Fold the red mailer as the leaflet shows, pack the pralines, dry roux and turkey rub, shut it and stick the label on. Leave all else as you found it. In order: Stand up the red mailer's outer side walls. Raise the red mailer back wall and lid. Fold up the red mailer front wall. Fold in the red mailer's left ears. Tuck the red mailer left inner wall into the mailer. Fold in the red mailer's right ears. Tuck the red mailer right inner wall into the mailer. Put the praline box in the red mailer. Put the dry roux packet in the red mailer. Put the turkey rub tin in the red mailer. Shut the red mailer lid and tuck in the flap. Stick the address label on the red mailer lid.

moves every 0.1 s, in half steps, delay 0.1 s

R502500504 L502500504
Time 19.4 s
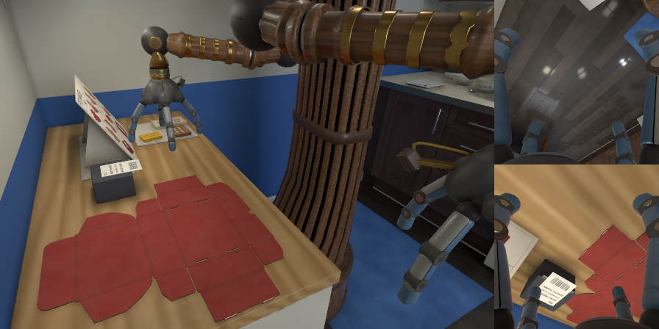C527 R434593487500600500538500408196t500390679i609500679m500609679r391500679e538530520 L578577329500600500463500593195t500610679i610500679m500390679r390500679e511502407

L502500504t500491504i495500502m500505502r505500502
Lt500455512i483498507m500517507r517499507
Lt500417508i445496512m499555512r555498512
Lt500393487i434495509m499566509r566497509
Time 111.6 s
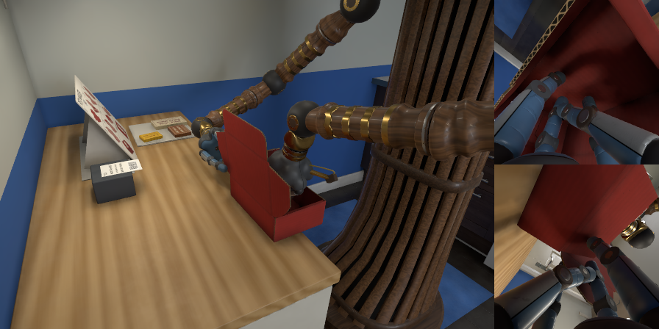C527 R491604455545507411489402486000t500526660i531505689m499536691r468504690e531573591 L523622431486596525547529416000t500473661i532495689m499465690r468496690e602527339

R517506473518498525500t500501499
R514510478515496533500t500501499i502498501m500497499 Lr485505502
R512512481511494531500t500502499i503497501m500499500
R508508489506496519500 Lt500498498m501502500
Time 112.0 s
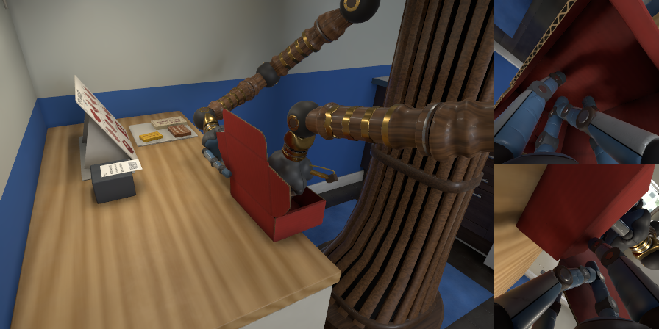C527 R494606449543526414505404474000t500526660i531508689m499535690r468504690e524565593 L523622431485596525547529417000t500472661i532495689m499465690r468496690e602527339

Ri502496500 Li511502502r485506501
Ri504496501 Lt500499499r486506501
R500502500i503495500 Lt500499499i510502502m500504499r485506501
L503518499t500499499i509502502r487506501
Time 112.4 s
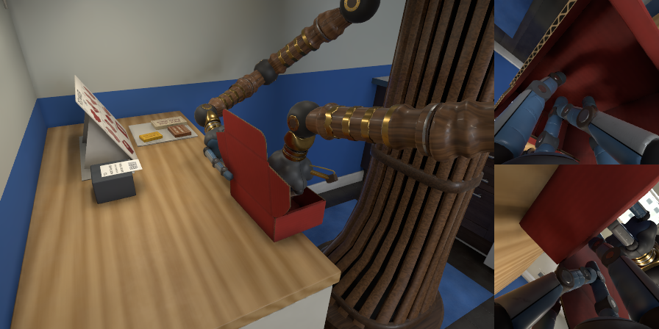C527 R495607447543531415514405472000t500527660i532507689m499536690r468504690e522563593 L523622431485596525547529417000t500473661i532495689m499464691r468496690e602527339

Ri502495500m500498500 L505494498t500499499i510502503r484506501
Rt500502499i500495500m500497500 L506462497495498497500i508502502r486506500
Ri500494500m500496499 L507426499489500494500t500499499i500500501r490500500e464440504
Rt500501500m500495499 L509408505481500492500i493498499r502496499e444418511
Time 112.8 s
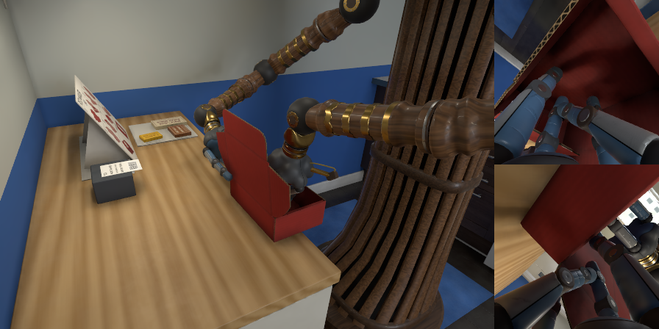C527 R494607447543531415513405472000t500527660i534507689m499537691r468504690e522563593 L523620431486596525547528417000t500473661i540496691m499465690r462501691e602525339

Ri499495500 L502412517473500490500i493498498r509496499e421416531
L491428529471500491500t500499499r508497499e401424554
Ri499496500m500496499 L478456545475500491500t500497497i497500499r508499499
L474484554483500493500t500496497
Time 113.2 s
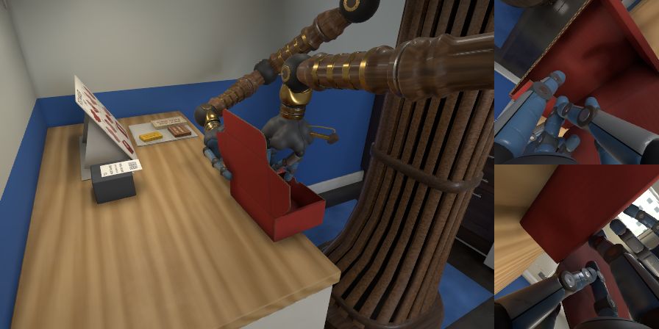C527 R494606447543531415513405472000t500528660i534505689m499536691r468504690e522563593 L523600433492599507549510413000t500474662i532495689m499465690r464497690e587507344

Ri498496500 L479506543490500497500t500496496
Rm500497499 L489520526t500499499
Rt500500499 L499532511t500499498m500502499
R499500506i498496500m500498499 L502534501t500500499
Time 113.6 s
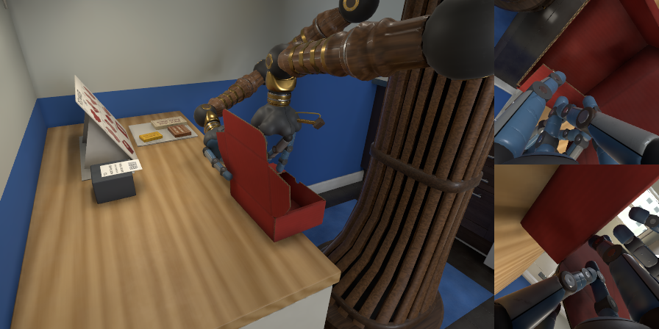C527 R494607447543531415513405472000t500528660i534505690m499536690r468504690e522563593 L518600442495600498549501413000t500473661i532495689m499464690r468497690e573506355

R487496525i498498500m500499500e492494498 L503522499t500500499
R472492544496498498500t500501499i499503500m500499500e493494501 Li500499500
R463498562493494496500e496502491 Lt500498499m500502500e499498502
R465512567489490494500i500503500e498510483 Lt500497498
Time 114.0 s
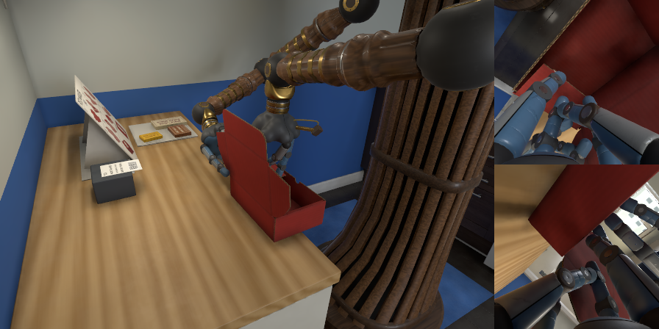C527 R491606453543530415513405473000t500528660i532502690m499536690r468504690e523562596 L518604442495600498549501413000t500474661i532495689m499466689r468497690e573509356

R491530556 Lt500498499m501502500
R525542538 Lt500500501
R559534525505498503500e526510516 Lt500499499m501503500
R574520514507498504500t500502499e523498526 L504502500t500497497
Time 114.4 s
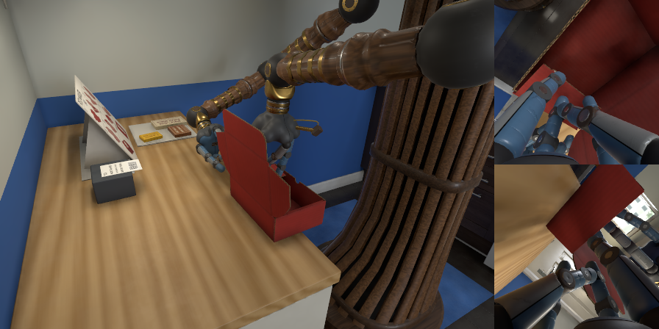C527 R488611465547525415512403478000t500528660i532505690m499536690r468504690e528566597 L518604442495600498549501413000t500473662i532494689m499466690r468497690e573508356

R561510500507500504500e509498514 Lt500500499
R540506489e496500498 Lt500500499m501505499
R519504490 Lt500499498
Lt500499499m501505499
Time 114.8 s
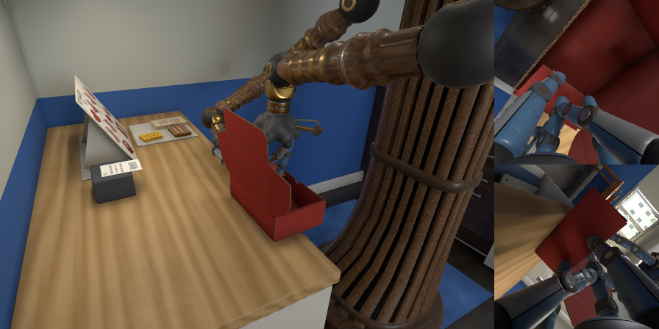C527 R501614466547529417514404474000t500529660i531505690m499537690r468504690e533566603 L518604442494600498549501413000t500474662i532494689m499466690r468497690e573508356

Ri501500500 Lt500498498m501504499
hold
Lt500498498
Ri502500500
R505500498m500498500 Lm501504498
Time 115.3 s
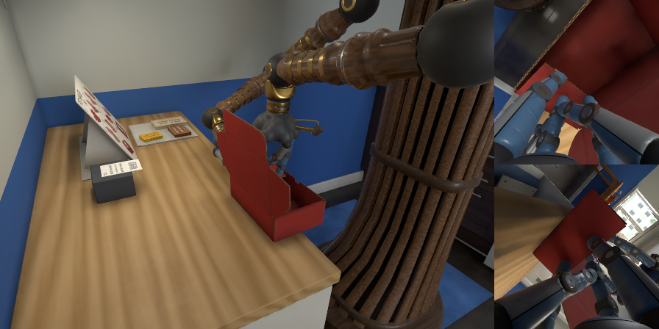C527 R501614465547529417514404474000t500529659i531505689m499537690r468504690e533566603 L518604442494600498549501413000t500475662i532494689m499467690r468497690e573508356

hold
Ri501500500
Ri499500500m500495499 Lm500499500
Lt500499499i500501500m500496501
Rt500501499 Lm500495501
Ri500500501 L505512496510500503500t500499499m500496501
